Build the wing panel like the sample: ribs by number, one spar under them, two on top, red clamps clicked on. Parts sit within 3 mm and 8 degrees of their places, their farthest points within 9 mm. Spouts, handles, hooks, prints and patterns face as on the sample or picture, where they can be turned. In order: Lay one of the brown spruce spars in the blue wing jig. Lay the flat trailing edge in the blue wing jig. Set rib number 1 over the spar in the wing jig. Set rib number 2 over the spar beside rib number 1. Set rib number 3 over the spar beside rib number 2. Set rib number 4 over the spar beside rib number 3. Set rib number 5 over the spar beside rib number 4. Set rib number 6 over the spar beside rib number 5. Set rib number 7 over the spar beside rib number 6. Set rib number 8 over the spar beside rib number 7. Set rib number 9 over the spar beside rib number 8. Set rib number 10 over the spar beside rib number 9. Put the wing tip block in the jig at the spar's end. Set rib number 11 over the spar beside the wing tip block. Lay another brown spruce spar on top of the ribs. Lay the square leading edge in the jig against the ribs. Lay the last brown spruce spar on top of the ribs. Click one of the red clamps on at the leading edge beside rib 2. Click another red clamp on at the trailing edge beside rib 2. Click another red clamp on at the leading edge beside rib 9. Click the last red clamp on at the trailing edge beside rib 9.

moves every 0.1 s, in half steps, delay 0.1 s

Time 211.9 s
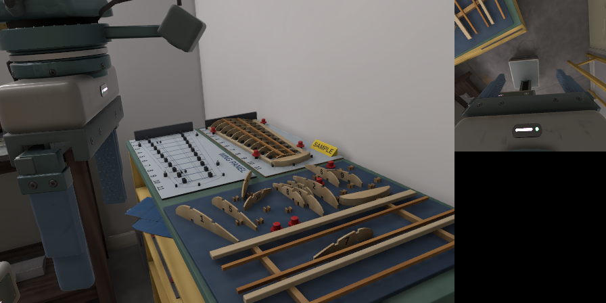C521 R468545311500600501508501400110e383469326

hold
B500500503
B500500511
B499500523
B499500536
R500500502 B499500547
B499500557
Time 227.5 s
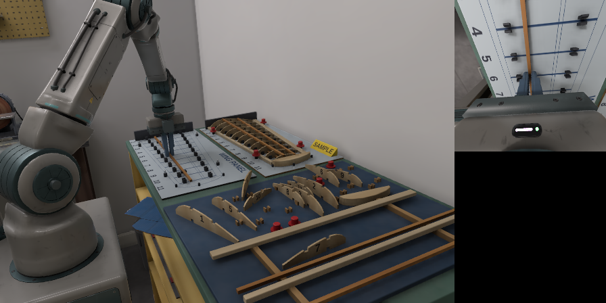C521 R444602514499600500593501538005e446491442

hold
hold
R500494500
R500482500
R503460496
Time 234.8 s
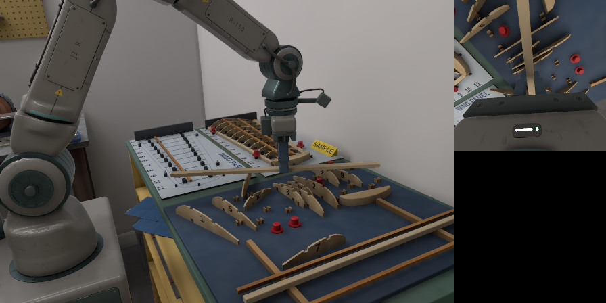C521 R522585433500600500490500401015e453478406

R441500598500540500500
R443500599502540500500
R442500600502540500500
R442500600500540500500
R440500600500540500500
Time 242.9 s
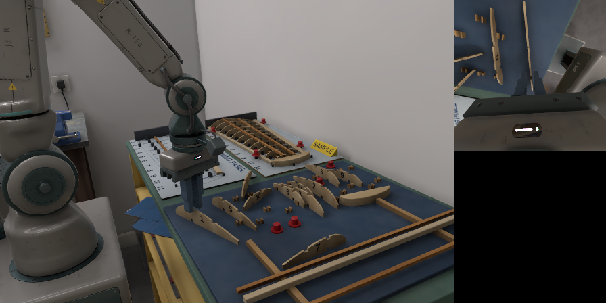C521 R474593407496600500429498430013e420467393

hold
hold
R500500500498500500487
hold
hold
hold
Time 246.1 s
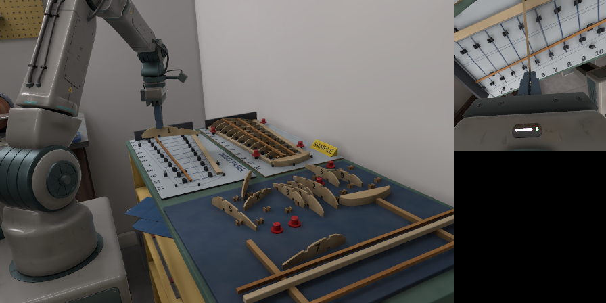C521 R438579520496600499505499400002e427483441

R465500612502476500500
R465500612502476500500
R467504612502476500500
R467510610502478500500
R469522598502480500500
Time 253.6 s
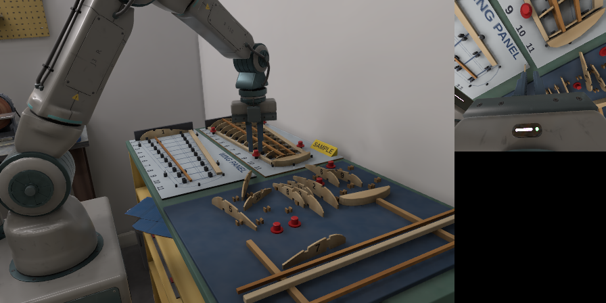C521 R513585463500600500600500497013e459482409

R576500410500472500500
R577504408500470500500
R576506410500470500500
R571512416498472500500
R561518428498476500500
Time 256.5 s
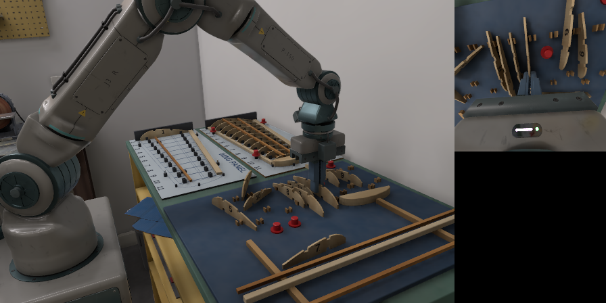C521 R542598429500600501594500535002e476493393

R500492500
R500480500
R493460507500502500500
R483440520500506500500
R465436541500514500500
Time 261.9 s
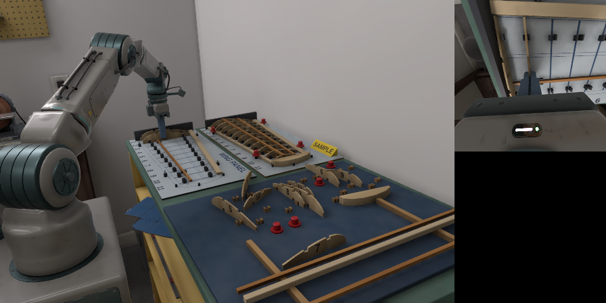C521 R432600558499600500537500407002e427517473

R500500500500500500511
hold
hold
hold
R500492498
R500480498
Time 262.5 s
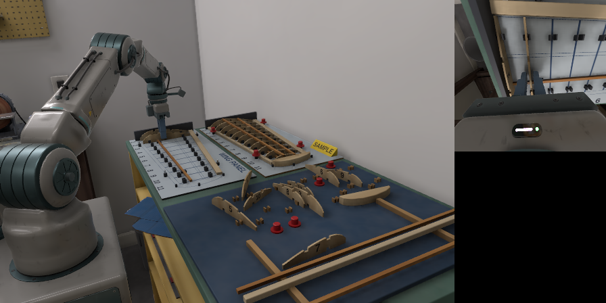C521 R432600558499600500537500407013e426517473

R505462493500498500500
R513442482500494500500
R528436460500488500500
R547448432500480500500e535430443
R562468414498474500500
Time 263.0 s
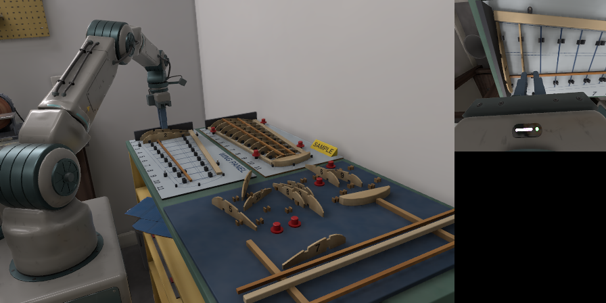C521 R435589554499600500541500409013e428510469

R569484407498472500500
R567492405500470500500
R565498405500470500500
R567500405500470500500
R567500405498472500500
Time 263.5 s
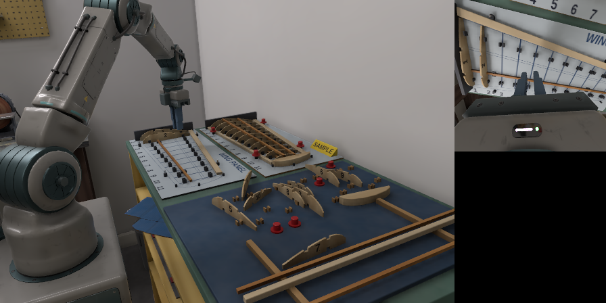C521 R453585529499600500564500423013e437493450

R567500405498472500500
R567500405500470500500
R567500405500470500500
R567500405500472500500
R567500405498472500500
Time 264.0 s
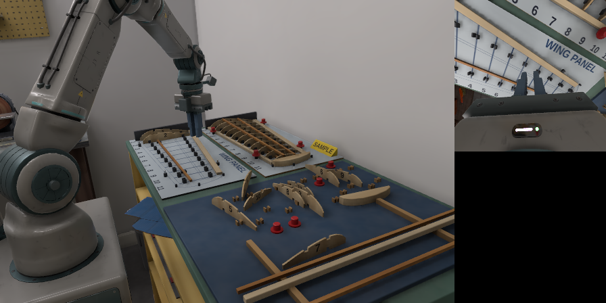C521 R470585505499600500582501442013e443484434

R567500405498470500500
R567500407500470500500
R567498405500470500500
R567498405500472500500
R567500405498472500500
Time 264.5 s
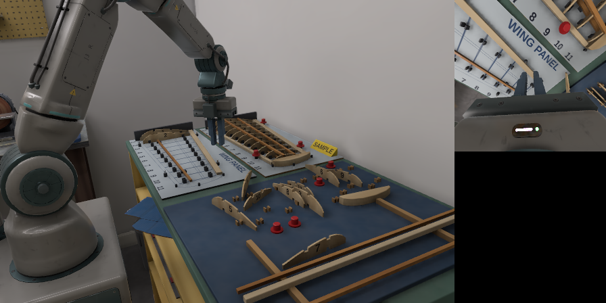C521 R485585483499600500593501463013e447479419

R567500405498470500500
R567500407500470498500
R565500405500470500500
R565500405500470500500
R567500405500470500500
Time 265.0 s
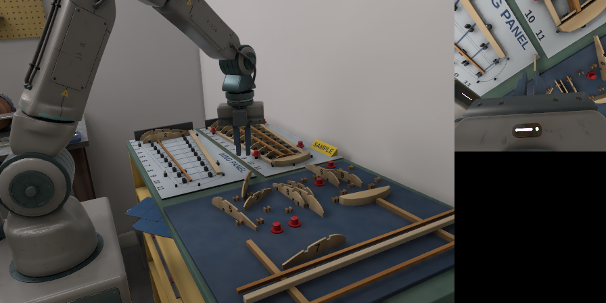C521 R504585457499600500600501490013e450477407

R567500407500472500500
R567500405498472500500
R567500405498470500500e529510454
R567502405500470500500
R567504405500470500500
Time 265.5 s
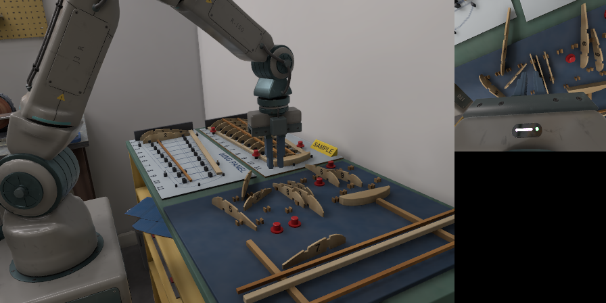C521 R520585436499600500599500514013e456479397

R562510412500472500500
R554516421500476500500
R542520438500482500500
R526520463500490500500
R512516486498494498500
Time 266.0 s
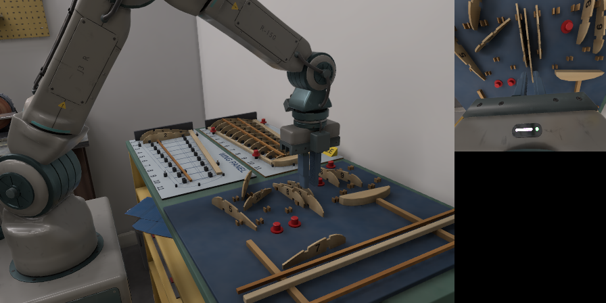C521 R535588414499600501593501536013e464484387

R503510496
hold
R500502500
hold
hold
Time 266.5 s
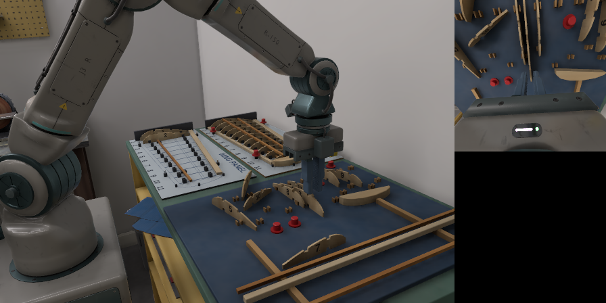C521 R536590413500600500593500538013e466485386

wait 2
R500516500
R500534500
R500538500
R500530502
R498518500
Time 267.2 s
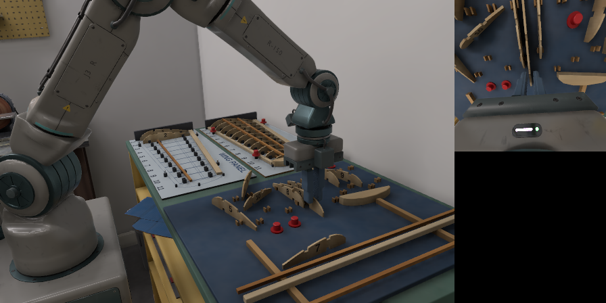C521 R536596413500600500593500538013e468487386

R500510500
hold
R500502500
hold
hold
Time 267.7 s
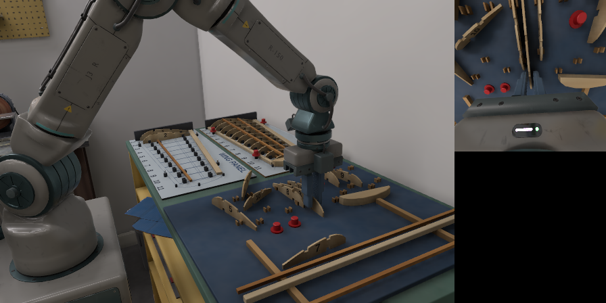C521 R536598413500600500593500538013e469488386

R500498500500500502487
hold
R500500500
hold
R500498500
R500486500
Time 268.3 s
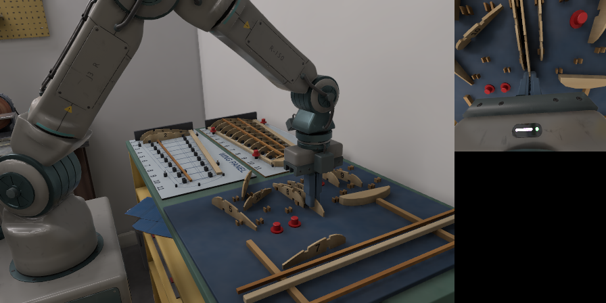C521 R536598413499600500593501538002e470488386

R498470502500502498500
R488450512500506498500
R475436529500510500500
R455444556500518500500
R438462578500526500500
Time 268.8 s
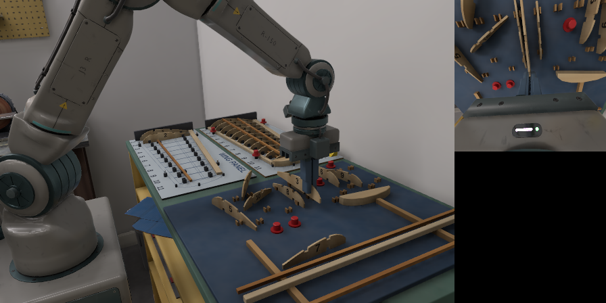C521 R534589415500600501594500534002e464484387

R427480592500530500500
R425490594500530500500
R425498594502532502500
R425500594502532502500
R425500594500532500500
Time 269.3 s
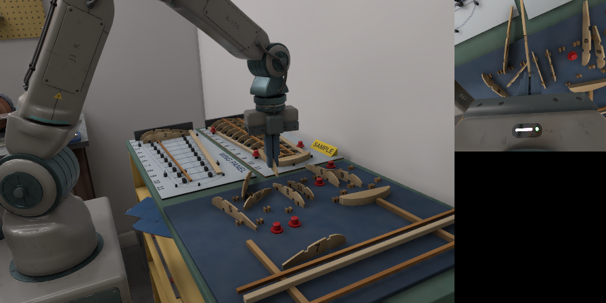C521 R516584437500600500600500510002e453477397

R425500594500532500500
R423500594500532500500
R425500592502532500500
R425500592502532500500
R425500592500532500500
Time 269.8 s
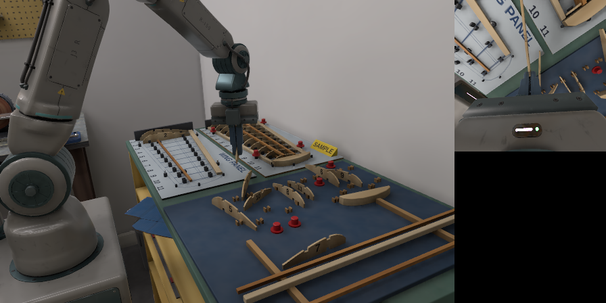C521 R499584458500600500599500484002e446476407

R425500594500532500500
R425500594500532500500
R425500594502532500500
R425500592502532500500
R425498592502532500500
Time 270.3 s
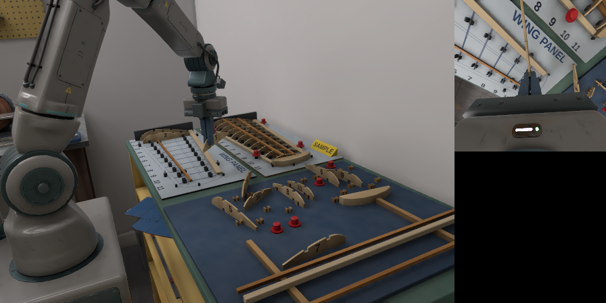C521 R477584484500600500589500455002e443477419

R425500592500532500500
R425500594500532500500
R425500594500532502500
R425498592502532500500
R425500592502532500500
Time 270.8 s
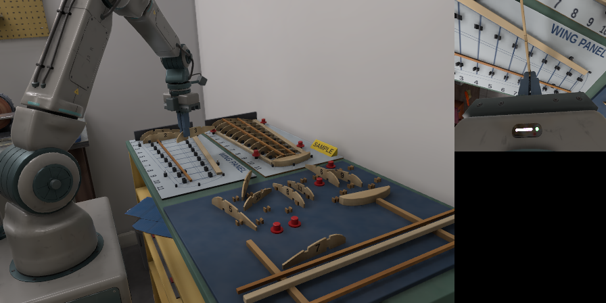C521 R458584508500600499573500432002e439482433

R423502592502532500500
R423504592502532500500
R425508592502532500500
R428516590500530500500
R438534578500526500500
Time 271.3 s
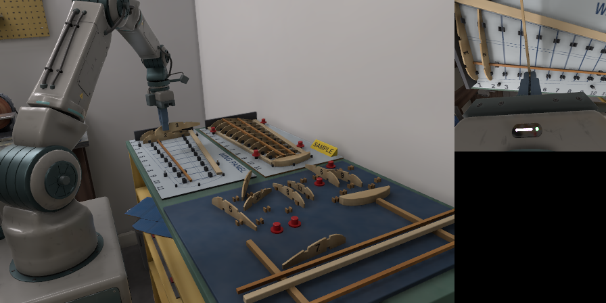C521 R439584531500600500551500414002e432491450

R451548559502520500500
R473544534502512500500
R492532513
R500518502
R502510498
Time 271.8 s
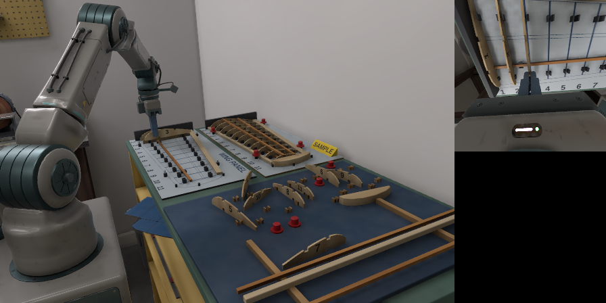C521 R428594544499600499538500407002e427502462

hold
hold
hold
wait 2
R498508500502502502500
R498514500502504502500
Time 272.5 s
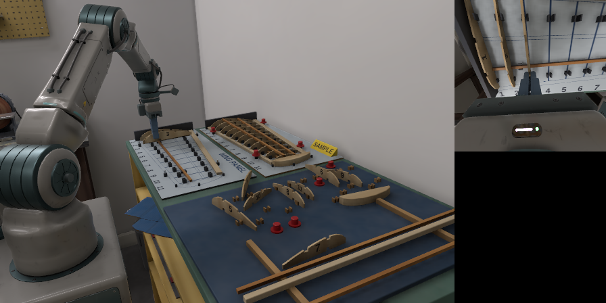C521 R429595544499600500538500407002e427502463

R500518498
R500516500
R500518500502500500500
R500516500
R500510500
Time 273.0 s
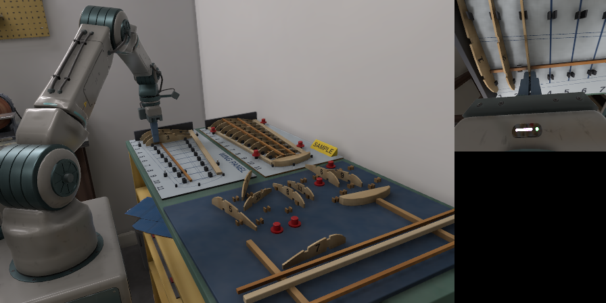C521 R428599544498600501536501407002e428503463

R500500500
hold
hold
R500498500500500500511
hold
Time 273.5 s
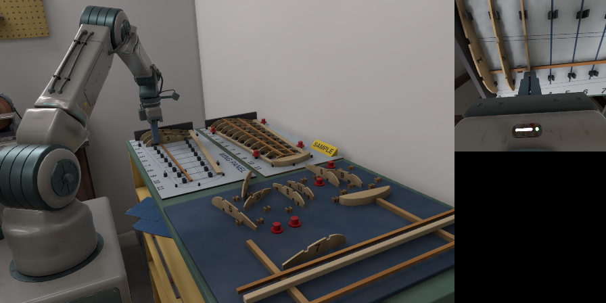C521 R428599544498600501536502407002e428503463

hold
R500500498
R500498498
R500486498
R502470498
R510450485500496500500
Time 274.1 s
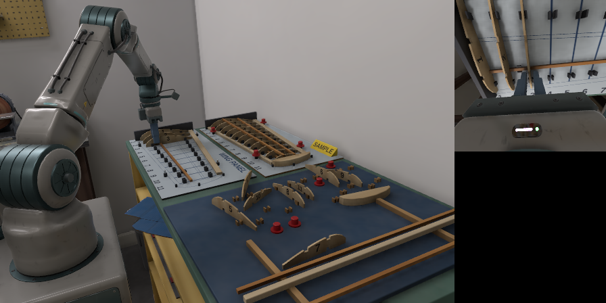C521 R428599544498600501536502407013e428503463

R523438467500490500500
R543442440500484500500
R559460418500478500500
R569480407498474500500
R571490404498472500500e535456428
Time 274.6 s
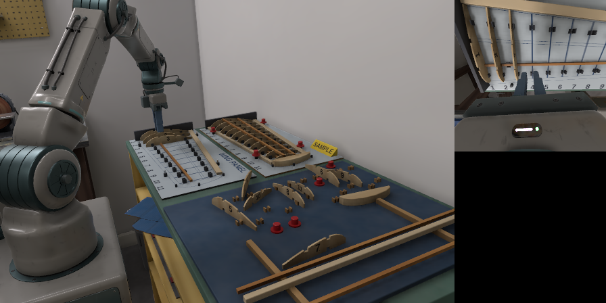C521 R436586533498600501545502411013e431492451

R571498404498472500500
R571500404500472500500
R569500403500474500500
R569498403498474500500
R569500403498472500500
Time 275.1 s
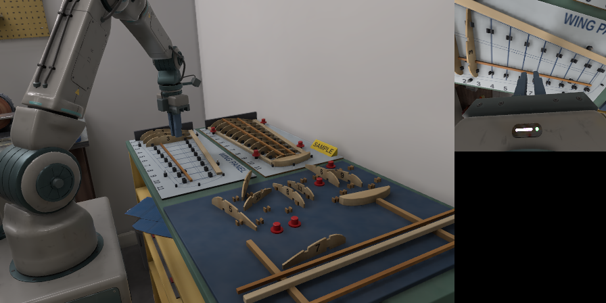C521 R454585509498600501566502425013e438482434

R571500404498472498500
R571500404500474498500
R571498404500474500500
R569500403498472500500
R569500403498472500500
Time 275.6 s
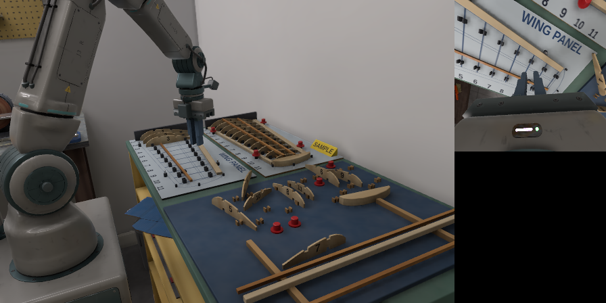C521 R470585487499600501580501440013e440476418

R569500403500472500500
R571500404500472500500
R571502404498472500500
R569506405498474500500
R564512411500476500500
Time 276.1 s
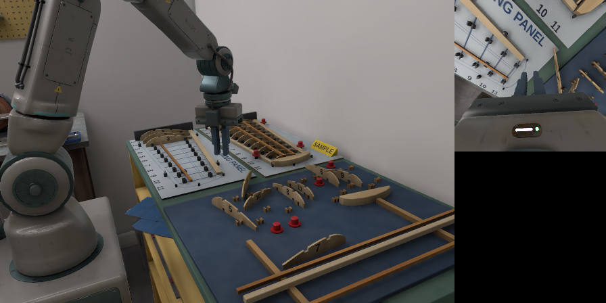C521 R490585460499600501593501464013e442474407

R556518424500478498500
R538522449500484498500
R520520473498492500500
R508514489
R503508496
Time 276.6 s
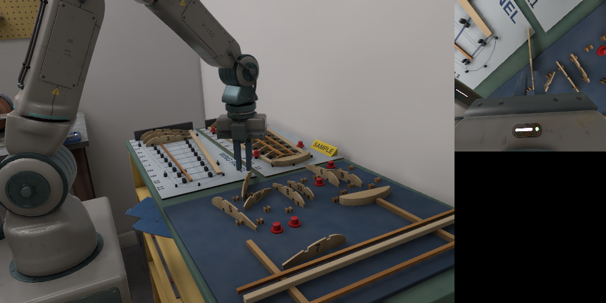C521 R502589444499600501598501479013e447475402

hold
hold
hold
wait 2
R500518500
R502534500
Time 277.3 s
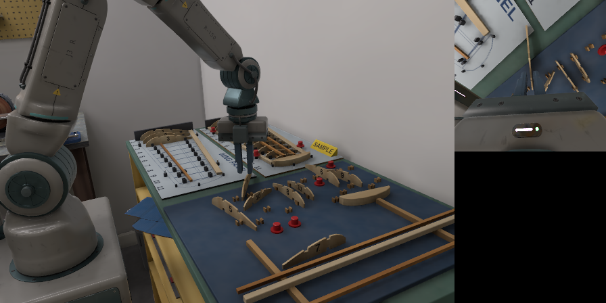C521 R502590443499600500598501479013e448476402

R500538500500498500500
R500528500
R498516500
R500510502
hold
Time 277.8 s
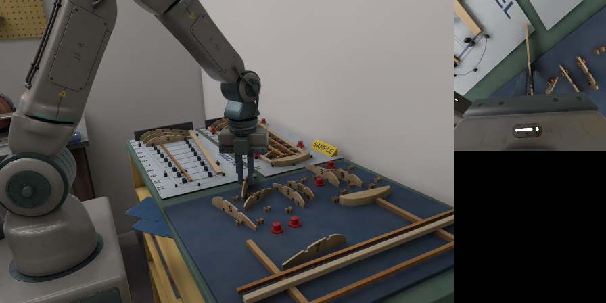C521 R502597443499600500598501480013e452478404

R500502500
hold
hold
R500500500500500500487
hold
hold
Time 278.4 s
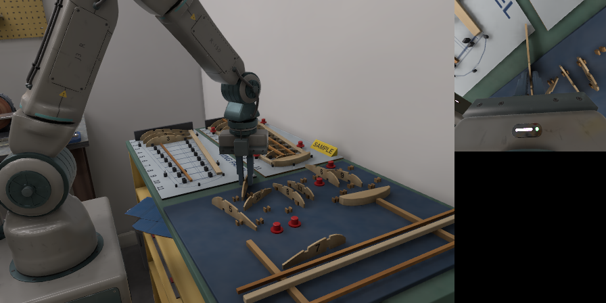C521 R502598443499600500598501480002e453478404

hold
R500494500
R500482500
R497462506500502500500
R490442515500506500500
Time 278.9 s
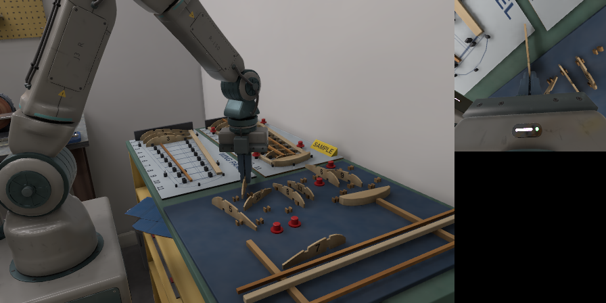C521 R502596444499600500598501480002e452478404

R474438537500512500500
R456452564500520500500
R444472587500524500500
R439486594500528500500
R437494594500528500500
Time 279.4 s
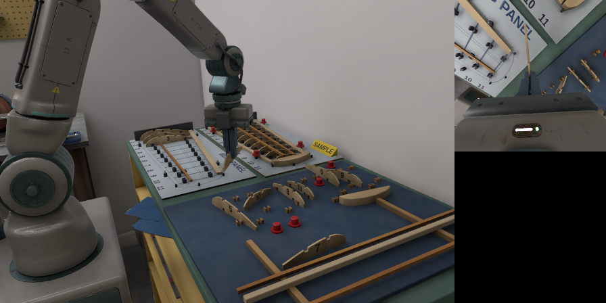C521 R493584458499600500594500466002e443474406

R437498594502528500500
R439500596502528500500
R437500596500530500500
R437500596500528500500
R437500594500528500500
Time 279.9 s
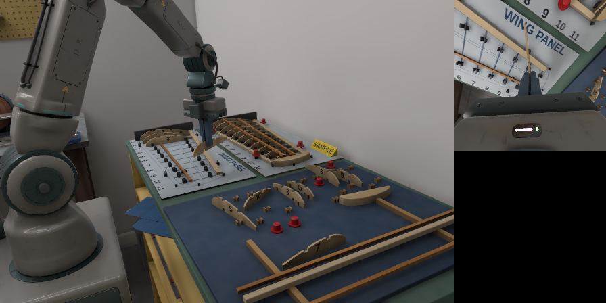C521 R479584479500600500584500445002e441476416

R439500594502528500500
R439500594502530500500
R437500594502530500500
R437500594500528500500
R437500594500528500500
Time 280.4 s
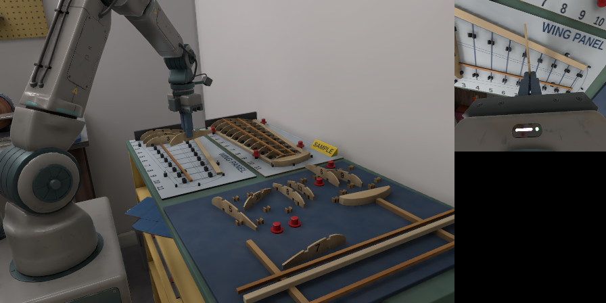C521 R461584506499600500565500424002e439481431

R439502594500528500500
R439508594502528500500
R437514594502528500500
R445528583502526500500
R458542564500520500500
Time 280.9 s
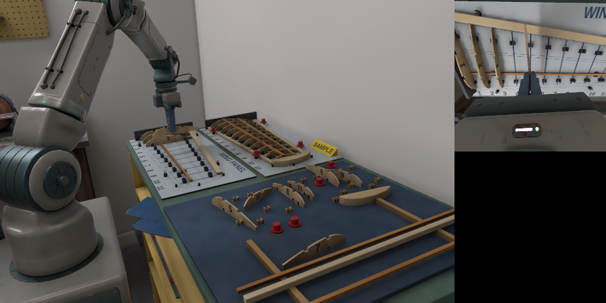C521 R447585527499600499547500412002e435490448

R474546539500512500500e500538540
R489536517e505522521
R499522504
R500510500
hold
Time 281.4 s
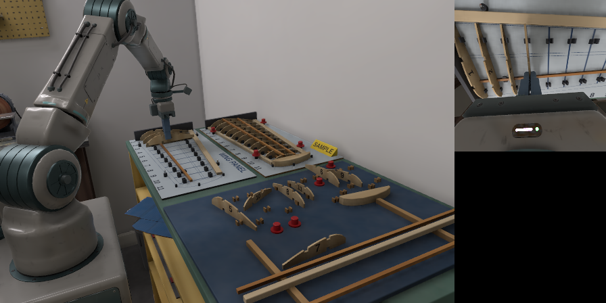C521 R440595536499600500538500407002e433498457

R500502498
R500500498
hold
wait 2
R500508500
R500516500
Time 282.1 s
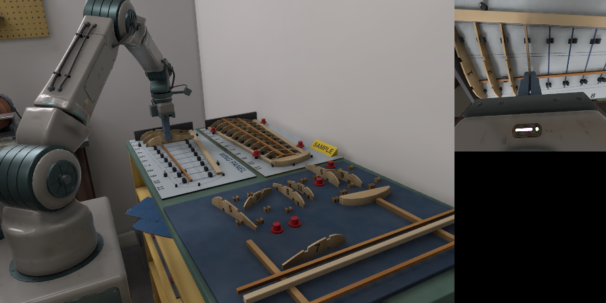C521 R440595536499600500538500407002e433498457

R500520500500502502500
R500516500
R500516500
R500516500
R500510500
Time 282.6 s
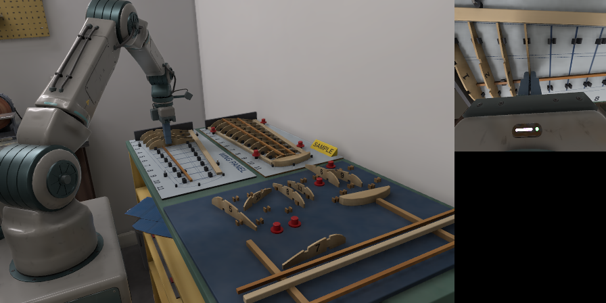C521 R440599536498600500537500407002e434500458

R500500498
hold
hold
R500500500500500500511
hold
